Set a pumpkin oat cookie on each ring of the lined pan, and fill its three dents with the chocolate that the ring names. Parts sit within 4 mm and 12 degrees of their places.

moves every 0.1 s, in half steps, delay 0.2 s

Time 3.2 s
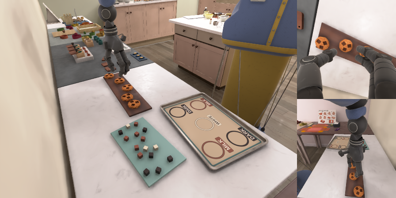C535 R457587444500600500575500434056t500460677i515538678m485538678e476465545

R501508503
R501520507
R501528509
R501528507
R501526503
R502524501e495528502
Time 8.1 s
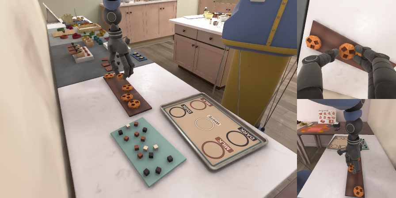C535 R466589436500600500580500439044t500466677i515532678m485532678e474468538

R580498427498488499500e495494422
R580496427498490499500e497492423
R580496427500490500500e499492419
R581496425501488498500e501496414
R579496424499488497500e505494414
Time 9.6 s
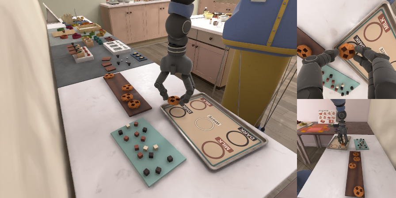C535 R523592382499600501594501466044t500466677i515532678m485532678e482462473

R505514498498496499500e496516498
Re497508501
hold
R502498501
hold
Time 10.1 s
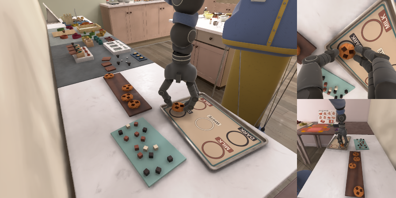C535 R526597379500600500595500470044t500466677i515532678m485532678e483466468

hold
hold
R502498501
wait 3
R501506498
R500514496
R501516498
R501512498
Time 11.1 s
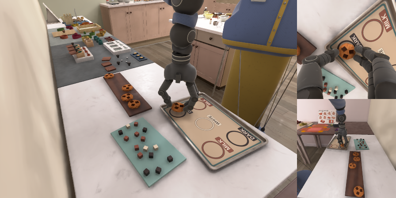C535 R525597379500600500595500470044t500466677i515532678m485532678e483466468

R502510501
R502506501
R502502501
hold
hold
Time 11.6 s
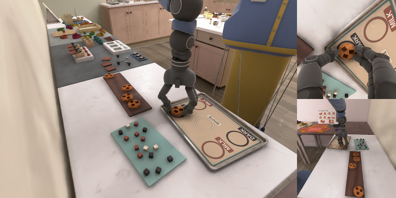C535 R525601379500600500595500470044t500466677i515532678m485532678e482469467

Rt500506499i500495499m500495499
Rt500502500i500498500m500498500
Rt500499500i500501500m500501500
Rt500498500i500502500m500502500
Rt500498500i500503500m500503500
hold
Rt500499500
Rt500499500
R502496501t500499500i500501500
R502488501
R503478499
R502462501500496500500
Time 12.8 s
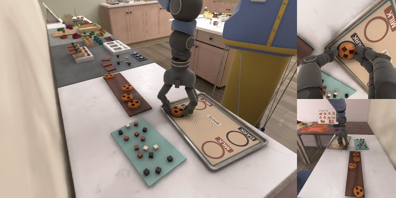C535 R525601379500600500595500470050t500463677i515536678m485536679e482469467

R497452503500492500500t500497500i500503500m500503500e504468512
R470450509500486500500
R445458518500480500500
R423476525500480500500
R416490526500480500500
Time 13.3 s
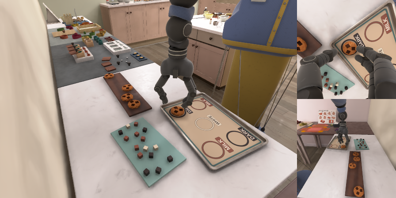C535 R519590381500600499598500479056t500460677i515538678m485538678e482461474

R414496525501480503500e489496543
R416496526501478503500e491496537
R418496527499480502500e492500536
R418498527500480500500e491500537
R423502525499480502500
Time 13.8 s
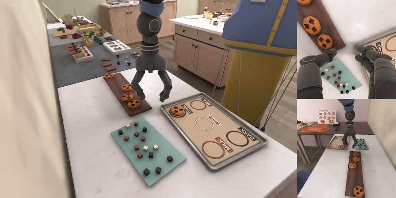C535 R496590388500600500600500498056t500460677i515539678m485538678e479460486

R433506520499480502500
R455512516501482503500
R475514509501486503500
R492510503
R499502502500498500500
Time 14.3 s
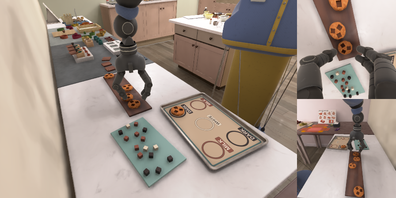C535 R481592392500600500599500514056t500460677i515539678m485538678e477461491

hold
hold
hold
hold
R505496498
hold
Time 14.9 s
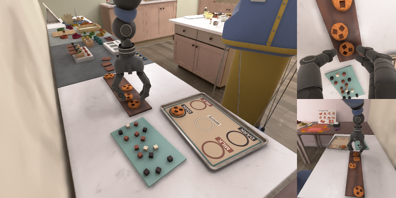C535 R480593392500600500599500515056t500460677i515539678m485538678e477461491

hold
hold
R501510498e494524500
R499522497e488546502
R500526500e490546498
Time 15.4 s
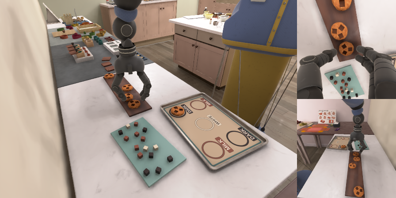C535 R480594392500600500599500515056t500460677i515539678m485538678e477462491

R500522500e494528498
R503516499
R504510500
hold
hold
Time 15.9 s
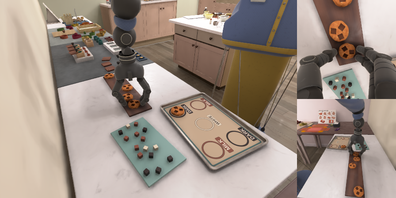C535 R480600392500600500599500515056t500460677i515539678m485538678e475469491

R502498501t500505500i500495500m500495500
Ri500494500m500494500
Rt500505500
Rt500506500i500494500m500494500
Rt500501500i500494500m500499500
Rt500502499i500498499m500498499
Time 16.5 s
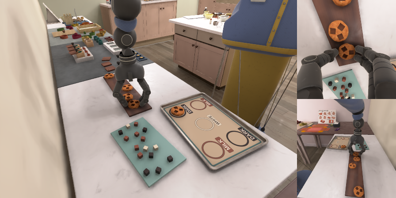C535 R480600392500600500599500515046t500465677i515533679m485534679e475469491

Rt500505498i500497498m500496498
Rt500509497i500496498m500494498
Rt500510498i500494499m500493499
Rt500509498
hold
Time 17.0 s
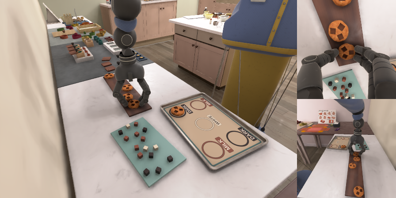C535 R480600392500600500599500515044t500466676i515532678m485533678e475469491

hold
R503486499
R503476499
R505462498499502502500
R512454492500506500500
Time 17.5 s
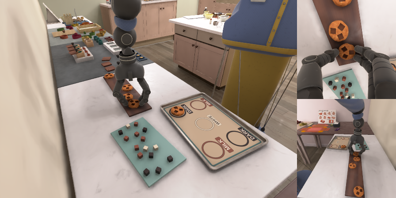C535 R480598392500600500599500515044t500466676i515532678m485533678e475468491

R533456472500508500500
R557468452500512500500e513486451
R575482433500512500500
R582490426502512501500
R588496424500512500500
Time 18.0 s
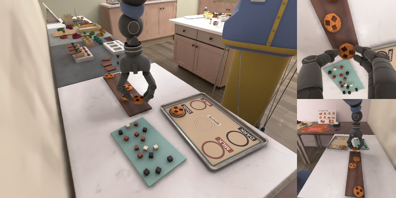C535 R490589383500600499600500507044t500466676i515532678m485533678e478464483

R588498422500512500500e527506414
R588498424500512500500e532504412
R588496422500514500500e534508412
R588498424500514500500e535514415
R588498424498512499500e540514413
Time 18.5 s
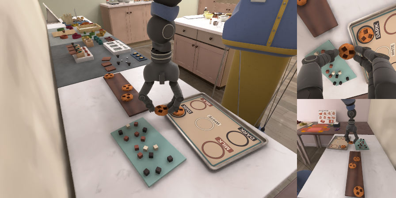C535 R512589363499600500600501496044t500466676i515532678m485533678e486465460

R588498424498512499500
R588496422498512499500
R588498424500512500500
R584502426500512500500
R571512438500512500500e545522432
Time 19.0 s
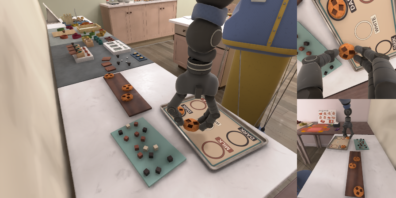C535 R535590343500600500599500484044t500466676i515532678m485533678e499468438

R551524456498512499500e534526449
R530530475498510499500
R512528492498508499500
R505516498
R502504501499502502500
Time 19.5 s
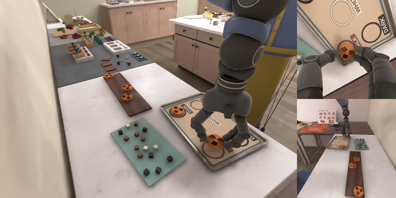C535 R546596332500600500597500475044t500466676i515532678m485533678e506474427

hold
R504496500
R503500499
R501508498
R496516498
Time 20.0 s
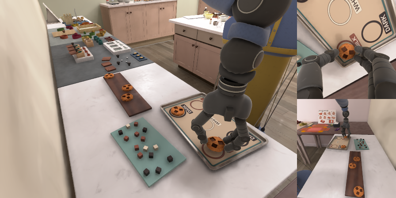C535 R547597332500600500597500474044t500466676i515532678m485533678e507474426

R498518499500502500500
R501514498
R503510499
R502506501
R502502501
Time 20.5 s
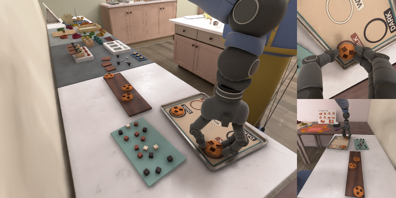C535 R546601332500600500596500473044t500466676i515532678m485533678e507477426

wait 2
Rt500504499i500497499m500496499
Rt500501500i500499500m500500501
Rt500498500i500502500m500502500
Rt500498500i500503500m500503500
Rt500498500m500503500
hold
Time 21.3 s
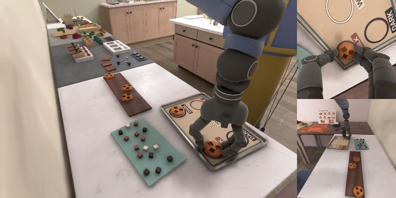C535 R546601332500600500596500473048t500464677i515534678m485534678e506478426

R504494502i500502500m500502500
R504484502
R502470501m500502500
R502456501m500501500
R490450513t500497500i500503500m500503500e493468517
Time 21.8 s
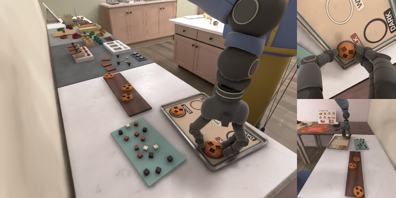C535 R546600332500600500596500473051t500463677i515536678m485536678e506477426

R468452535
R448464554i500502500
R433480568
R431494573e450496575
R428498574e451498577
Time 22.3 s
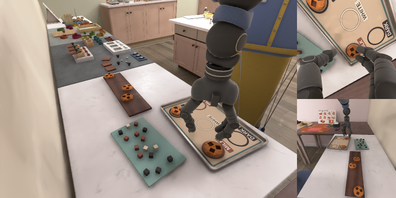C535 R538589340500600499596500473056t500460677i515538678m485539678e501469434

R431498573e455496577
R430496575e460496577
R430496575e462500577
R428498574e463502580
R429498573e467500580
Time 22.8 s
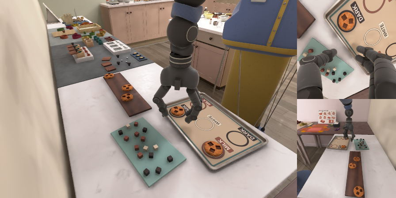C535 R517589361500600499596500473056t500460677i515538678m485539678e486467459

R431498573e470502578
R431496573e472506579
R429496573e475502581
R428498574500502500500e479506578
R430496575e481506579
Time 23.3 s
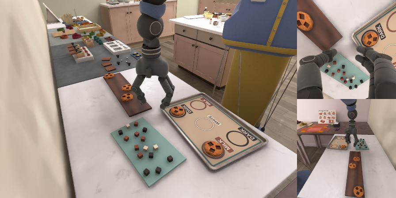C535 R497589380500600499596500473056t500460677i515538678m485539678e478467481

R430496575e484504576
R428498574e487506573
R433500568e490508567
R445504560
R460508544
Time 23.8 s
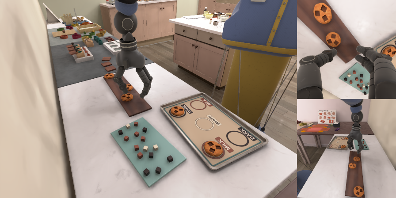C535 R478590399501600499596499472056t500460677i515538678m485539678e474468502

R476514527
R488514513
hold
hold
hold
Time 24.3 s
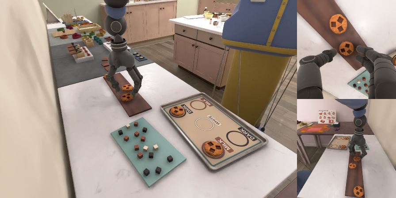C535 R471593406500600499596499472056t500460677i515538678m485539678e473470508

R502510501
R502522501
R502526501
R503520499
R503516499
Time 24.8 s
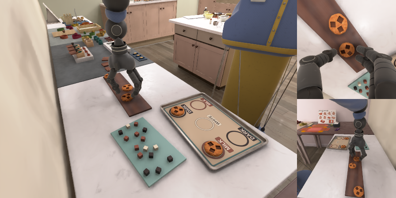C535 R471597406500600500596500472056t500460677i515538678m485539678e472472507

R502512501
R502504501
hold
Rt500504500i500496500m500495500
Rt500505500i500495500
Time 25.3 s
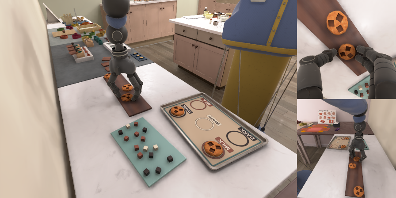C535 R471600406500600500596500472056t500460677i515538678m485539678e472474507

Rt500505500i500495500m500495500
Rt500505500i500495500m500495500
Rt500505500i500495500m500495500
Rt500501500i500499500m500499500
Rt500503499i500497499m500498499
Rt500507498i500495498m500495498
Rt500509497i500494498m500494498
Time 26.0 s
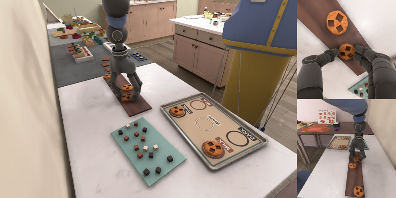C535 R471600406500600500596500472046t500465677i515533678m485533678e472474507

Rt500508498
Rt500508498i500494499m500494499
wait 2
R502488501e502492496
R503476499
R508460497499496502500
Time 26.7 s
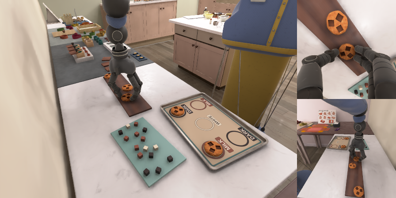C535 R471600406500600500596500472044t500466676i515533678m485532678e472473507

R516454493502490501500
R536456480502482501500
R563466463500476500500
R585480451500474500500e509486447
R596490444500474500500e512490429
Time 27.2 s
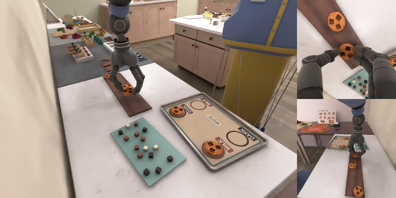C535 R478590402500600500599500484044t500466676i515533678m485532678e474468504

R602498442500474500500e513492425
R602498440500474500500e514496424
R602498442501476498500e517498423
R602496442501476498500e520498420
R602498442500474500500e523502418
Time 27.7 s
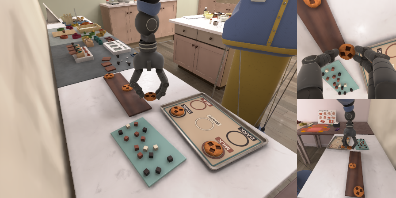C535 R501589388499600500600501505044t500466676i515533678m485532678e477465488

R602496440498474499500e527500418
R602498442498474499500e529502419
R602496442500474500500e535498415
R602498442500474500500e538500414
R596502444501476498500e537504420
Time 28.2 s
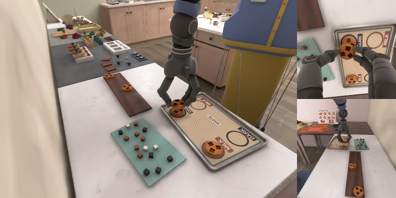C535 R530589372499600500595501530044t500466676i515533678m485532678e486463462

R579514455499476497500e532514433
R559528466498476499500e526518446
R534532481498478499500e517520464
R516526492500482500500e506520481
R504514500e497516497
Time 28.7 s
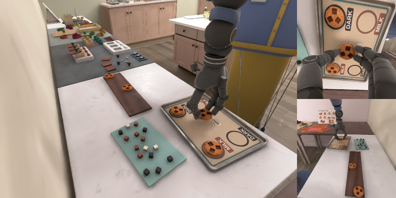C535 R548595361500600500587500550044t500466676i515533678m485532678e495464445

R502504501e497508501
R502498501498500499500
hold
R502498501
R499506497
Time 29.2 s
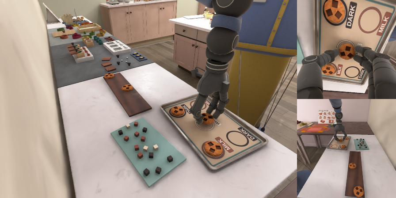C535 R548597361500600500585500553044t500466676i515533678m485532678e495466444

R498514495
R500516496
R501514498
R502510501
R502506501
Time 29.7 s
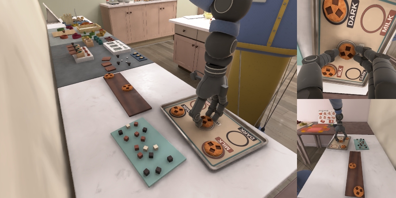C535 R547600360500600500585500553044t500466676i515533678m485532678e495468443

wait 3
Rt500504499i500497499m500497499
Rt500501500i500499500m500499500
Rt500498500i500502500m500502500
Rt500497500i500503500m500503500
hold
hold
R502494501m500501500
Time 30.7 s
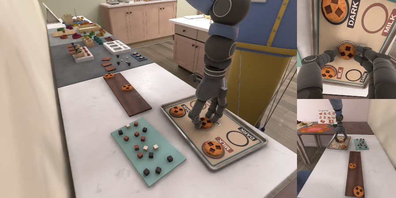C535 R547601360500600500585500553050t500463677i515536678m485535678e495469443

R502484501
R502470501
R502456501
R488452513t500497500i500503500m500503500
R467454532502498501500e482468544
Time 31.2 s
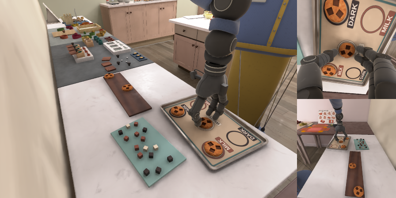C535 R547596360500600499585500553051t500463677i515536678m485536678e495466445

R444466553i500502500e471472566
R425482567
R416494574500500500500
R415496575
R417498576e462502597
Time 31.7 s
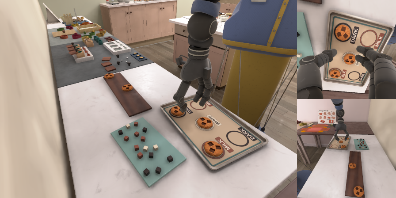C535 R531589374500600500584500554056t500460676i515538678m485538678e486461463

R417498576e471496592
R416496574501498503500e473500593
R415498575e475508593
R417498576e478506595
R415498575e483506595
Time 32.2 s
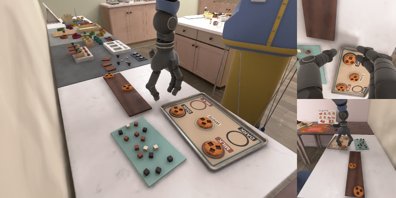C535 R511589391500600499584500555056t500460676i515538678m485539678e479460483

R415496575e486508592
R415496575e489510591
R418496574e492510588
R418498574e496508585
R425500567
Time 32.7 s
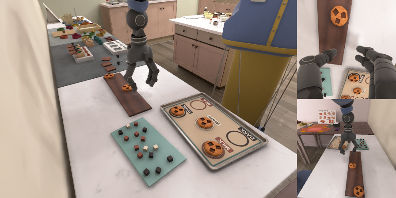C535 R485589413500600500584500555056t500460676i515538678m485539678e474462513

R438504557500498500500
R455508540
R472514525
R489512511
R498506504
